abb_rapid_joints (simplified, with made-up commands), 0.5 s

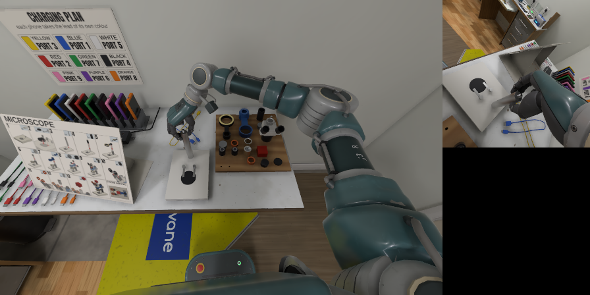R joints 81 21 -86 79 110 -66 -54, 524 80 173, 0 -1 -100, -27 96 -1, 17, tips 13 31 124, 24 63 125, 6 63 124, -10 40 64, -21 39 57. Torso joints 686. Base. Head -6 55. Camera 120 -15 640, 58 -6 -81, -10 -99 -1
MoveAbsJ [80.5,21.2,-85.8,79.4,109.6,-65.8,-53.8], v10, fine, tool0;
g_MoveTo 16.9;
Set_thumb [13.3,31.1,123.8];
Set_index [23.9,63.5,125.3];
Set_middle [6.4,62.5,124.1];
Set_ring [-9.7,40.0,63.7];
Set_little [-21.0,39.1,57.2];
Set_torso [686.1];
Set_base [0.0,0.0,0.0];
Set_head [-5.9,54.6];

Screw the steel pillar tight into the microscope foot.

MoveAbsJ [88.5,27.7,-98.5,100.1,75.0,-46.3,19.8], v200, fine, tool0;
g_MoveTo 1.9;
Set_thumb [17.4,49.4,117.9];
Set_index [22.1,53.4,121.3];
Set_middle [5.3,55.5,121.1];
Set_ring [-9.5,39.9,58.5];
Set_little [-20.7,39.6,53.7];
Set_base [0.1,0.0,0.0];
